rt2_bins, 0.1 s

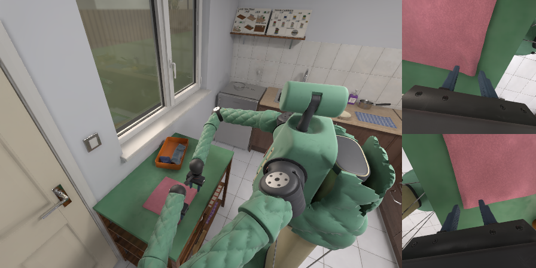R 519 51 848, 5 0 -100, 100 0 5, 44. L 520 262 849, 6 0 -100, -100 -1 -6, 44. Base. Camera 178 721 1824, 34 -74 -58, -90 -43 2

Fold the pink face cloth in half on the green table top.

0 128 128 121 128 128 128 153 127 127 121 128 128 128 152 128 128 128
